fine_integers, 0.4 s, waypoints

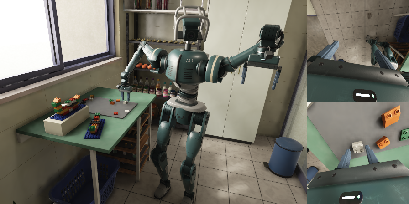R 60 -521 48, 0 1 -100, 21 -98 -1, 44. L 332 479 450, 0 0 -100, 0 -100 0, 110. Base. Camera 1275 559 679, -78 -51 -37, -56 83 4
5968,-52145,4836,-31123,-3229,38,4418,33231,47929,45047,-31413,8,-1,11000,0,0,0

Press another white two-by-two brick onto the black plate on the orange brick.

5976,-52295,2961,-31126,-3129,60,4418,33245,47905,45057,-31409,8,2,11000,-1,4,0
